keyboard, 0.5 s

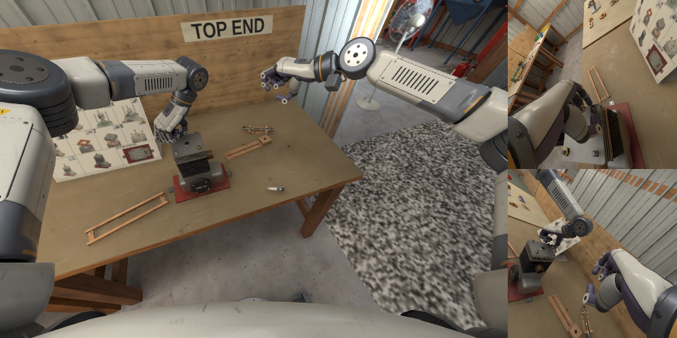R 51 275 507, -45 87 21, -78 -50 37, 11, tips 18 29 107, 18 65 108, 6 44 74, -10 41 66, -21 39 59. L -265 417 471, 0 100 0, 79 0 62, 11, tips 18 -29 106, 18 -66 108, 6 -44 74, -10 -40 66, -21 -39 60. Base. Head 0 50. Camera 635, 0 77 64, 100 0 0

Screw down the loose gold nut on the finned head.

R> x1 L> d1 f2 q16
